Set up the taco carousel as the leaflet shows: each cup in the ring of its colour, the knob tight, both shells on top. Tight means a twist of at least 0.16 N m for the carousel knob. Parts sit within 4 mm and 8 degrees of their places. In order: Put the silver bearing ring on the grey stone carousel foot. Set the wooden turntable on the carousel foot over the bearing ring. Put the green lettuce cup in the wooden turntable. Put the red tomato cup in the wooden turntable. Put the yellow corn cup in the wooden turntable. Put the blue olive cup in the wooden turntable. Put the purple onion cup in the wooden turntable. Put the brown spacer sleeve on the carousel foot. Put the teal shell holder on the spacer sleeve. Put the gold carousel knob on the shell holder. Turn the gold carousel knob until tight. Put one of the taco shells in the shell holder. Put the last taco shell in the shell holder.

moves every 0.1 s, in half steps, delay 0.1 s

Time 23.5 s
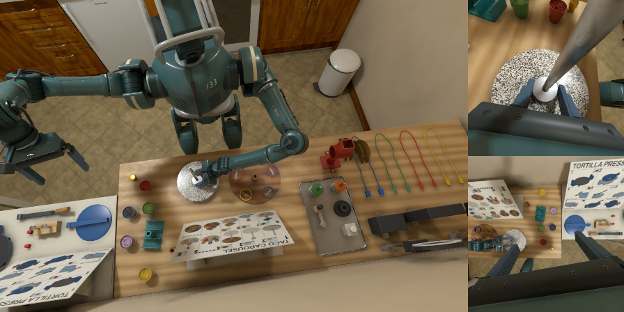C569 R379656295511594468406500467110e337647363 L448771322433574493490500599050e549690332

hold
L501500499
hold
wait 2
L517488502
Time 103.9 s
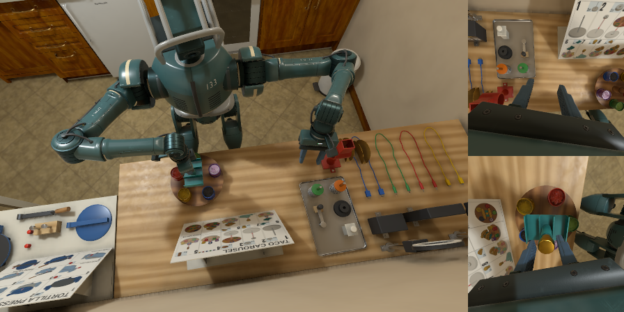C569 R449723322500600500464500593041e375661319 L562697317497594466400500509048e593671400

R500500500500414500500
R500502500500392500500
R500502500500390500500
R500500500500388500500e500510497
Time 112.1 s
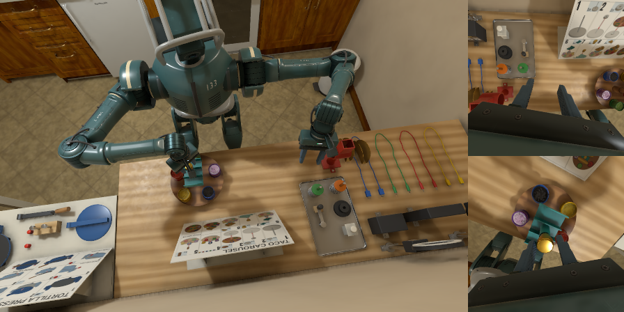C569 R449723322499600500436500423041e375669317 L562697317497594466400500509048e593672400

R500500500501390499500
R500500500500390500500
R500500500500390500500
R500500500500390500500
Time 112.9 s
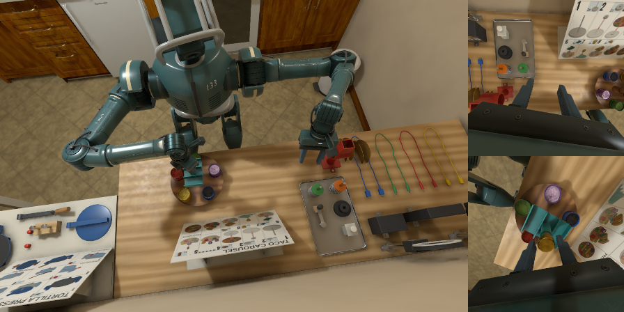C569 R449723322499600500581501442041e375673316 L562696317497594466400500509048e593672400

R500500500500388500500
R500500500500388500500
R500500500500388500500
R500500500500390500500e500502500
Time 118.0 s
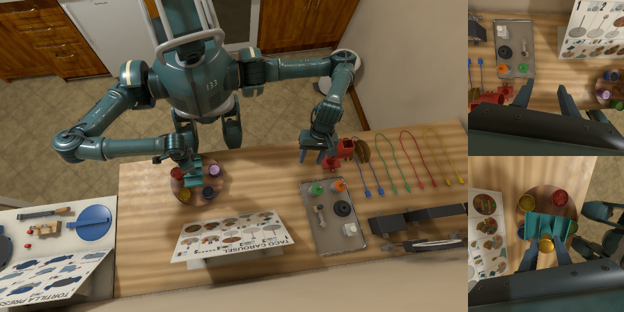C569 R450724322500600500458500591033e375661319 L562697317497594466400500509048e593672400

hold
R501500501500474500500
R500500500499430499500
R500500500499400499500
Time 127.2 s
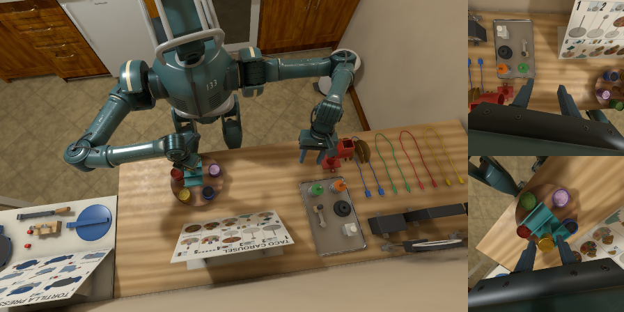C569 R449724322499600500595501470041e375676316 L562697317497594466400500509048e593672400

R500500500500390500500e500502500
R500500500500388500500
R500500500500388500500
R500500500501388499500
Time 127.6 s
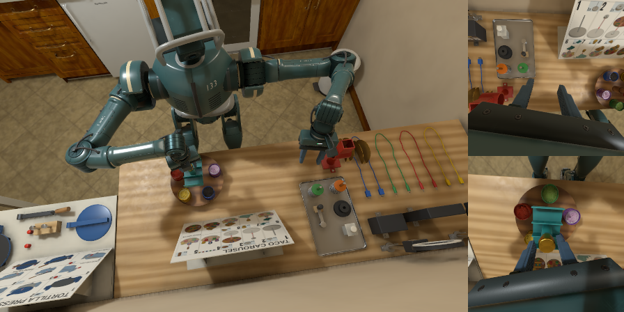C569 R449724322499600500587500549041e375677316 L562697317497594466400500509048e593672399

R500500500500390500500
R500500500500396500500
R501500501500434500500
hold
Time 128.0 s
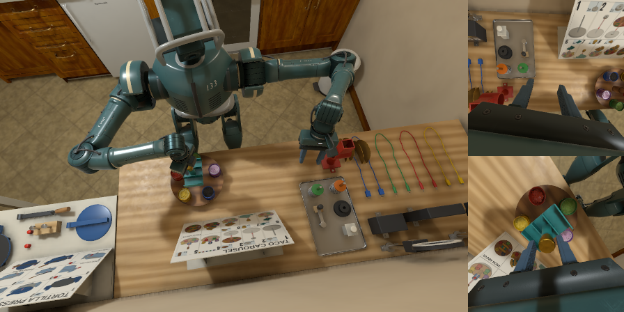C569 R449724322500600500525500597041e376680316 L562697317497594466400500509048e593672399

R500500500500496500500
hold
hold
R500500500500502500483
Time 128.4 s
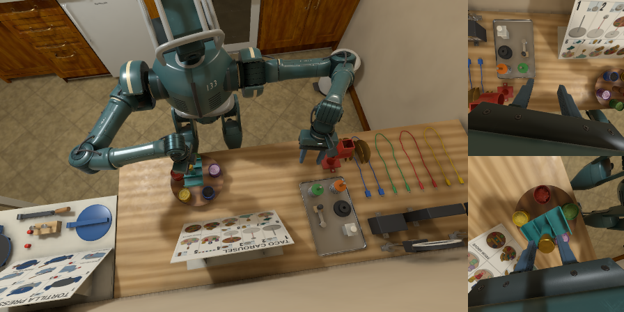C569 R449724322500600501514500599041e376680316 L562697317497594466400500509048e593672399

hold
hold
hold
R499500499500506500500
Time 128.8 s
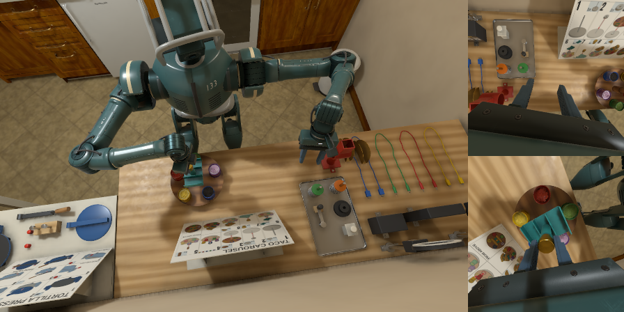C569 R450724322500600501515499599031e376680316 L562697317497594466400500509048e593672399

R499500499500544500500
R499500499500588500504e496486502
R500500497499608501500
R500500497499612501500
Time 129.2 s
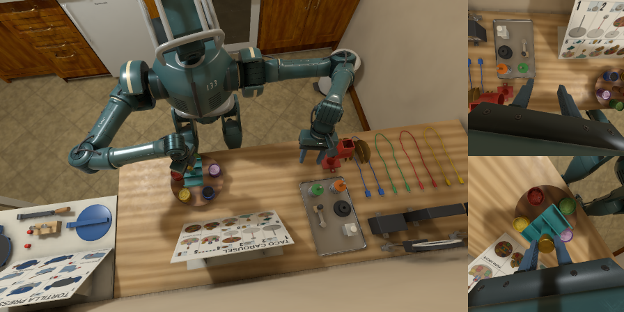C569 R450724322500600501545499589031e375679316 L562696317497594466400500509048e593672400

R500500497500614500500
R500500497499614501500
R498500496499612501500e499488501
R497500497499612501500
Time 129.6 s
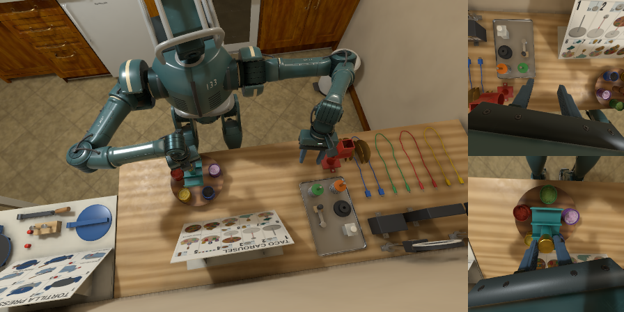C569 R450724322500600501596500528031e375678316 L562697317497594466400500509048e593671400

R497500497499612501500
R497500497499614501500e499484501
R497500497500614503500
R497500497501612501500
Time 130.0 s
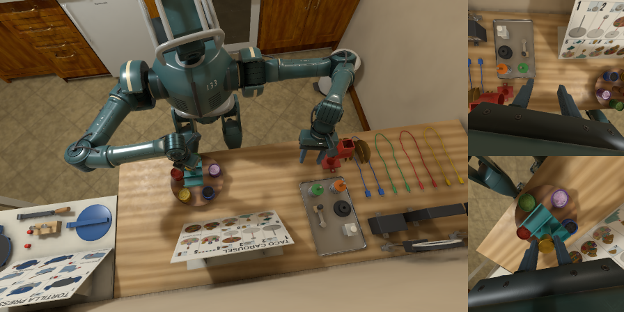C569 R450724322500600500586500448031e375675316 L562696317497594466400500509048e593672400

R497500497501612501500
R497500497500614503500e501484501
R496500499500612503500
R496500499501612501500
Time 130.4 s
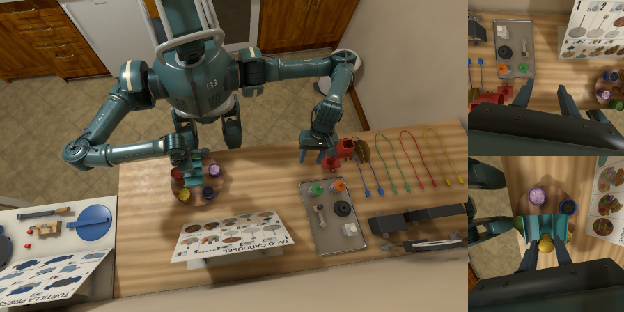C569 R450724322501600500520500402031e375673316 L562697317497594466400500509048e593672400

R496500499501612501500e500484503
R496500499501612501500
R496500499501614501500
R496500499501612501500
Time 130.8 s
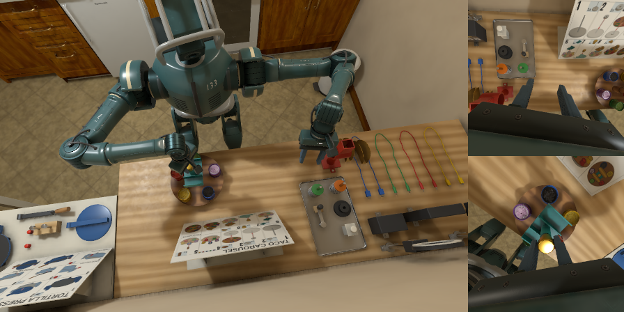C569 R450724322500600500442500418031e375670317 L562697317497594466400500509048e593672400

R497500500501612501500e497482503
R497500500501612501500
R497500500500612500500
R497500500500612500500
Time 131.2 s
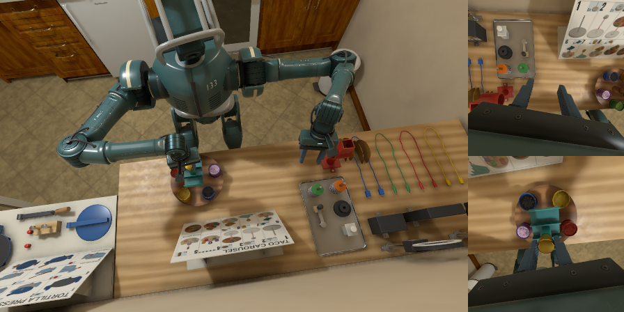C569 R450724322500600500401500487031e375667317 L562697317497594466400500509048e593672400

R497500500500612500500
R497500500500612500500e500480506
R497500500500612500500
R497500500500604500500
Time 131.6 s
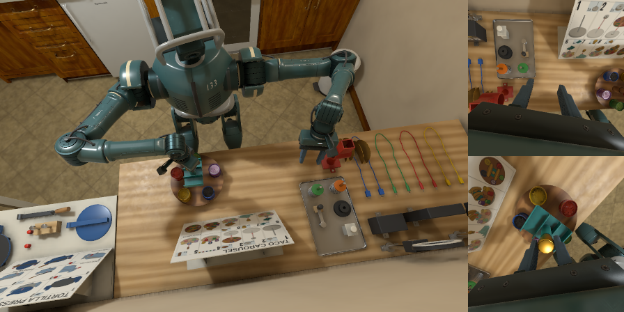C569 R450724322500600500423500564031e375664318 L562697317497594466400500509048e593672400

R499500499500566500500
R499500499500526500500
hold
hold
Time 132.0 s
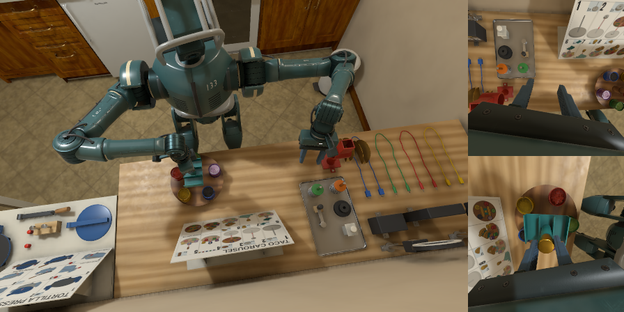C569 R450724322500600500463500593031e375662319 L562697317497594466400500509048e593672400

R499500499500502500510
hold
hold
hold
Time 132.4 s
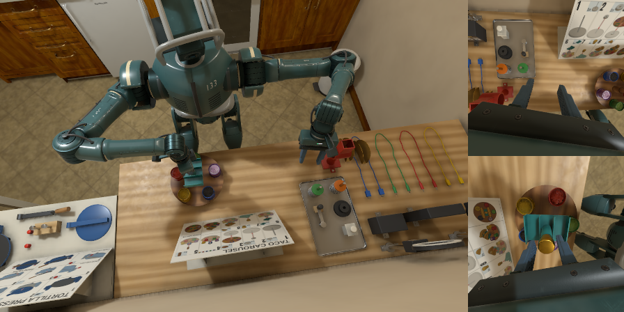C569 R449724322500600500464500593041e375662319 L562697317497594466400500509048e593672399

hold
hold
R500476500 L522506509500498500506
R494452497499496501500 L548512519503496500500
R470442489499480504500 L575516530503496500500
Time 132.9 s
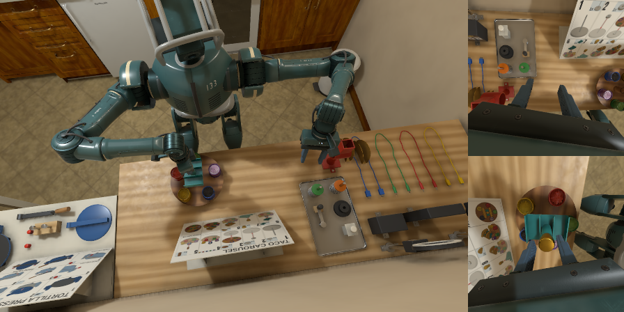C569 R449721322500600500463500593041e375661319 L565697318498594466400500508053e593673401

R439448477498464509500 L591520537503496500500
R416462470495452509500 L597524539506494500500
R408472468493444510500 L601524541506492500500
R402476465491442510500 L601524541504494498500
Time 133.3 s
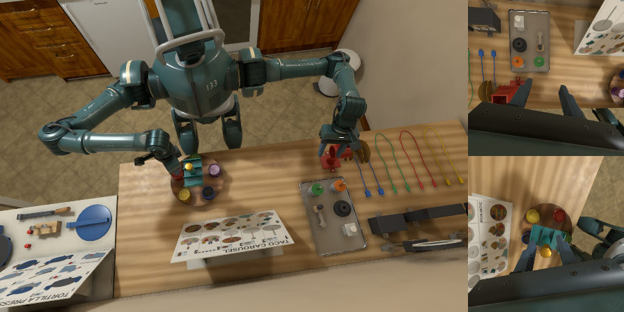C569 R436711317495600496439500579041e366659324 L584702326498595469400500504054e594682409

R403476464489442512500e429510552 L601522541504494498500
R405476465489442509500e428514559 L601522541504494498500e495526520
R406478463488440508500e429522563 L601524541504494498500e499522513
R406478463486440506500e432530568 L601524541504492498500e500514508
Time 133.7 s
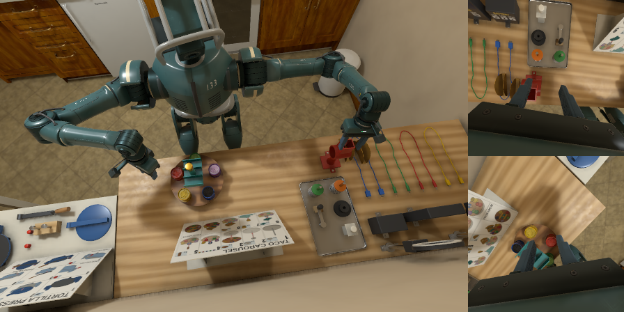C569 R415706309493599486411500546041e349662335 L606707335500596471400500500054e592688416

R405476462486440506500e438532574 L601522541504492498500e499506504
R408476462487442505500 L602522539504494498500e500498500
R409476463487442502500 L602522539504494498500e501492496
R413478464486442501500 L601526541506494497500e504486490
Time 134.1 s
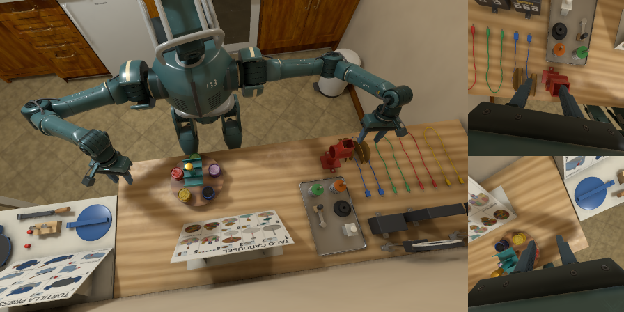C569 R395701301499597475400500504041e336669351 L627712344501597474400499495054e592690417

R421478468487448499500 L600530539506494497500e505482483
R439484477492460500500 L592544535504494498500e505482480
R461490483494474500500 L585562531504494498500
R483494492497488500500 L566580525504494498500
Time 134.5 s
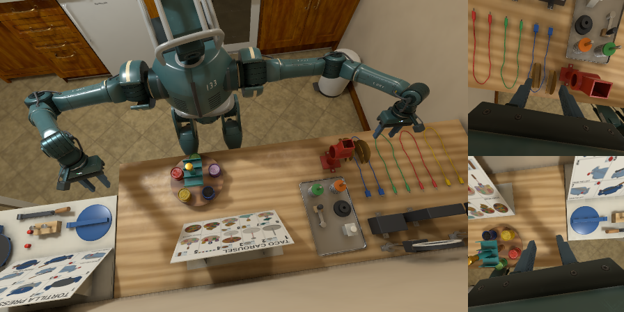C569 R380697296510594468404500471041e329675364 L647720352501597478400499491054e593687414

R494498497 L548594519
L527602511
L513606504
L506604500
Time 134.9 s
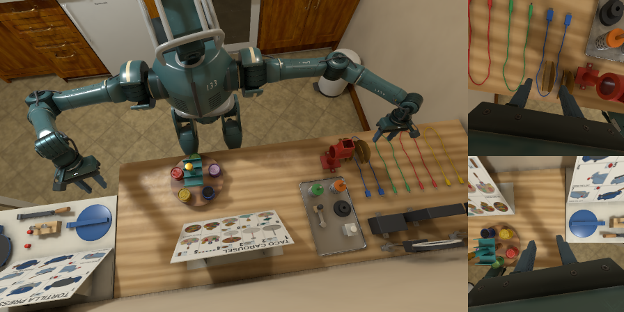C569 R379697295511594468405500468041e329675365 L656741356502598479401499489054e593685410

L503598500
L501574499
L501548499
L501522499
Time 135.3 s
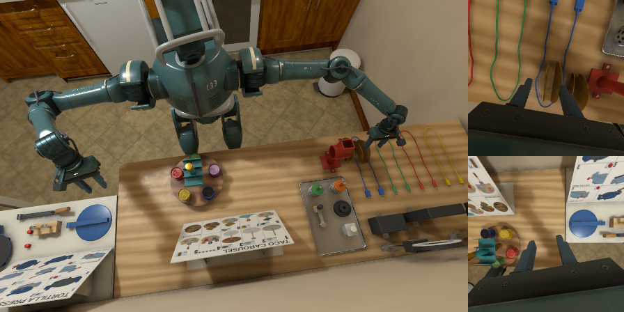C569 R379697295511594468405500468041e329675365 L656759356502598479401500489054e594684405

hold
hold
hold
L479504500500490500500
L465510500500482500500
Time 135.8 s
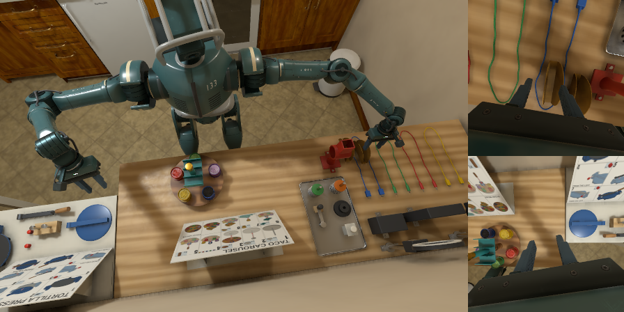C569 R379697295511594468405500468041e329675365 L657761356502598479401500489054e594684403

L474522498
L492538500500496500500
L499544501
L501538501
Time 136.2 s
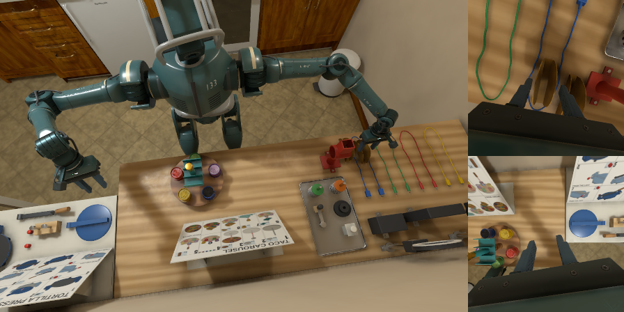C569 R379697295511594468405500468041e329675365 L652766356504598479402500481054e593685409

L501522501
hold
hold
L500500500501500499488
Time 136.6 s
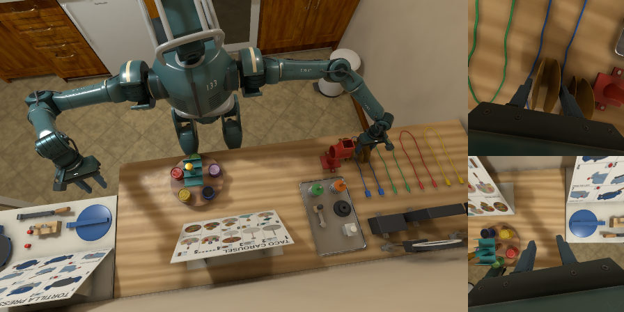C569 R379697295511594468405500468041e329675365 L652771356504598479402500481054e594685405

hold
hold
hold
hold
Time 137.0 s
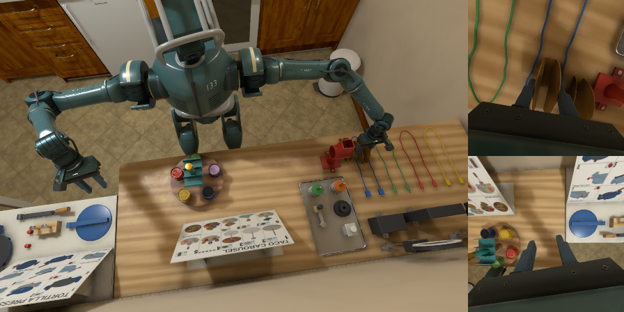C569 R379697295511594468405500468041e329675365 L652771356504598480402500481042e594685405

hold
L499476499
L500450494499500501500
L506428476
L511418456500500500500
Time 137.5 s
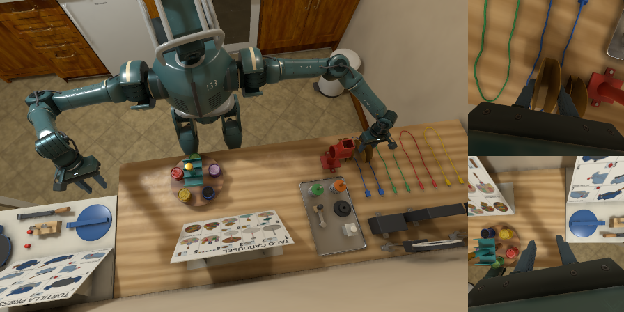C569 R379697295511594468405500468041e329675365 L652764355504598479402500481042e593685409

L515414436
Re499500499 L518414430e501480433
L518416427
L514420429
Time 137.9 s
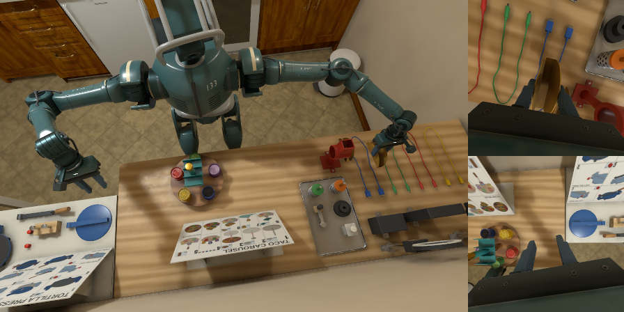C569 R379697295511594468405500468041e329675365 L655746342504598479402500481042e594682400

L504416425499502499500
L489422425500506497500
L466434431501512499500
L442452439501518501500
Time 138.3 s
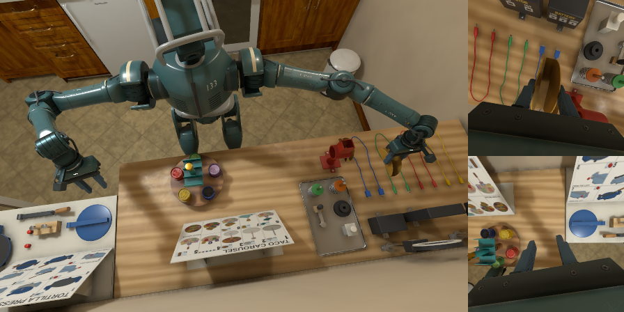C569 R379697295511594468405500468041e329675365 L654729326504598479401500484042e591677381

L420470451500522500500
L402484459500524500500
L392494467499526501500
L388500471500528503500
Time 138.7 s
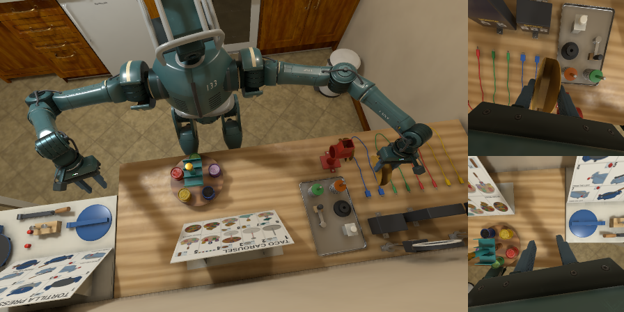C569 R379697295511594468405500468041e329675365 L636722316501598479400501500042e592673387

L388504474500528503500
L388502474499528501500
L388502474499528501500e500494508
L388502474500528503500
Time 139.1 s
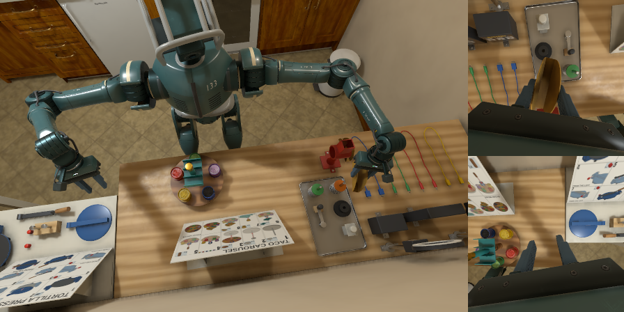C569 R379697295511594468405500468041e329675365 L613722310497598479402501521042e593675393

L390502473500526503500
L390502473501526501500
L388500474501528501500
L390500475500528503500
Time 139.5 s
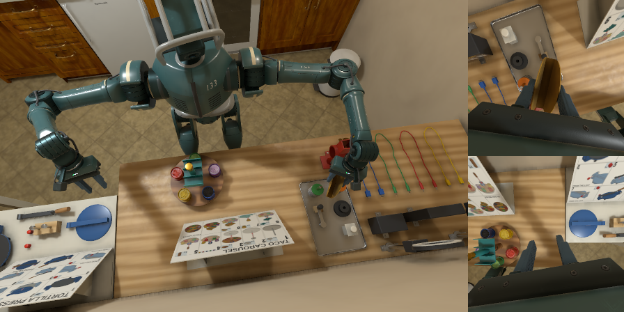C569 R379697295511594468405500468041e329675365 L589723304493598481408501540042e592673391

L391500474500528503500
L391502474500528500500e485478454
L391500474500526500500e481474450
L391498474499526501500e478476447
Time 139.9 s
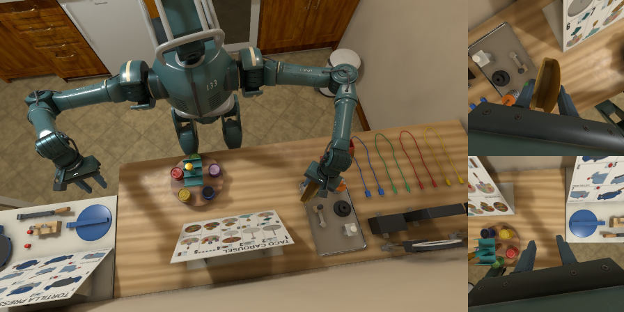C569 R379697295511594468405500468041e329675365 L565723299489598483419501558042e590669382

L391500474499528501500e473480440
L391500474501528501500e467480435
L391500474501526501500e463482434
L391500474499526501500e459484435
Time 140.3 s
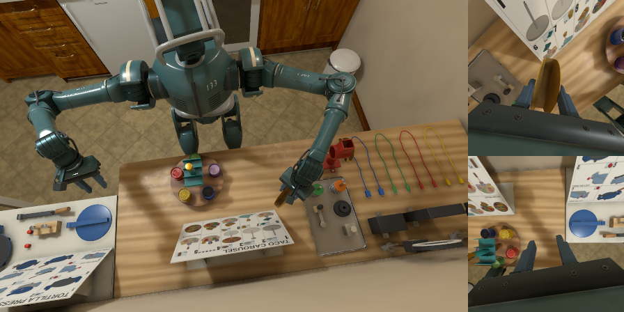C569 R379697295511594468405500468041e329675365 L542723293486598486432500573042e584664369

L391500477499528501500e453486436
L391500480500528500500
L389500488500526500500
L388500498499526501500
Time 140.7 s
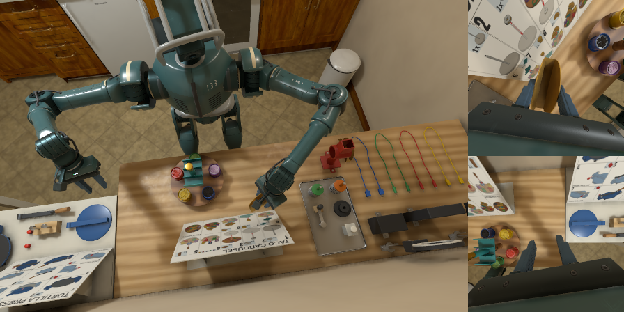C569 R379697295511594468405500468041e329675365 L518723288483598489448500586042e574661355

L390500511499526501500
L391502522500524500500e448488459
L394502533500522500500e449484464
L396502543499522501500e452488470
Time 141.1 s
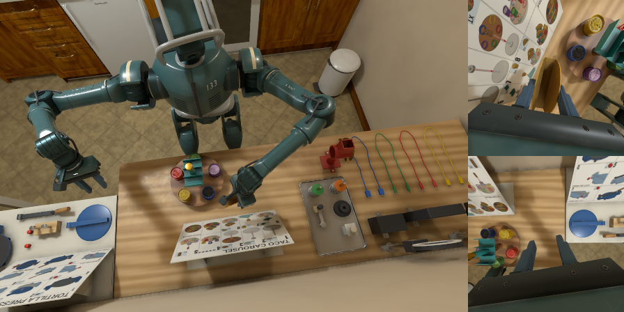C569 R379696295511594468405500468041e329675365 L494723291482598493465500594042e563660345

L399502549500522503500e451492471
L402502551501520501500e445490471
L406502550500520500500e441488473
L410502548500518500500
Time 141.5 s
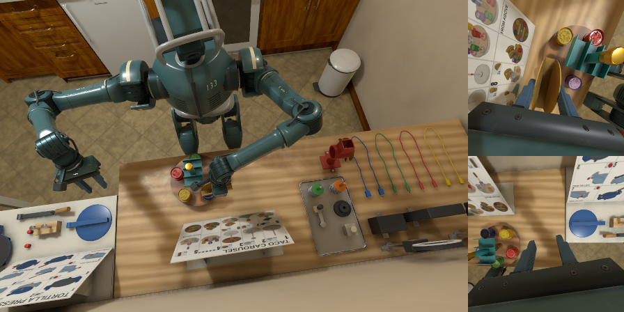C569 R379697295511594468405500468041e329675365 L473724302480598496480500598042e551657338

L428500537500514500500
L452500526500510500500
L475500513
L492500503500502503500
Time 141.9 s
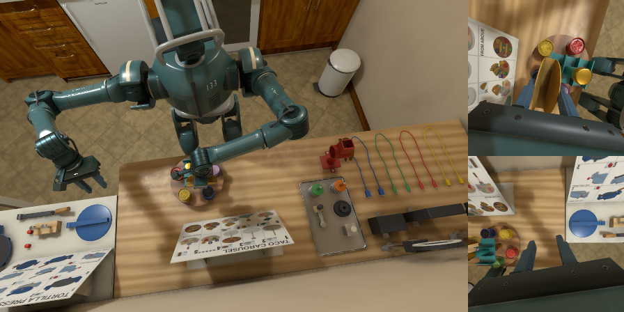C569 R379697295511594468405500468041e329675365 L459724309481598497490500599042e540655334

L500500500
hold
hold
L496514510
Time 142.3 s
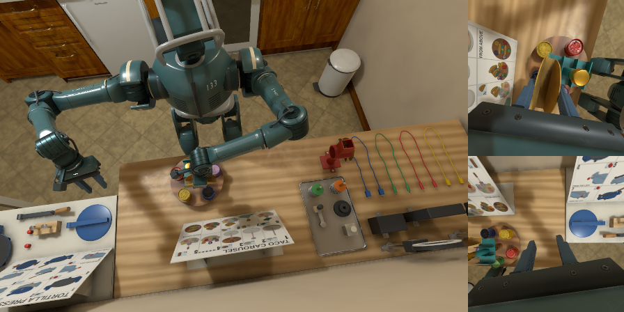C569 R379697295511594468405500468041e329675365 L459724309479598498490500599042e540656333

L492528520500498500500
L491534522
L495530514
L498530509
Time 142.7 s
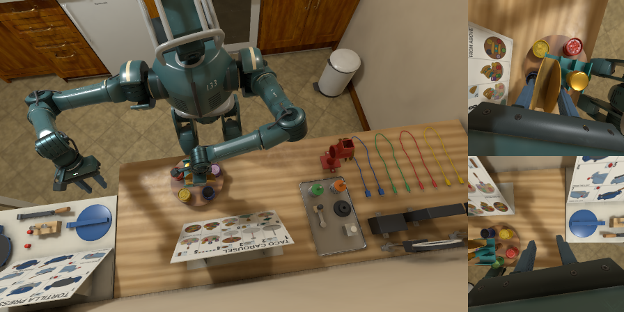C569 R379697295511594468405500468041e329675365 L457730313479598497489500599042e539657333

L499528504
L500526503
L501522501
L501512501
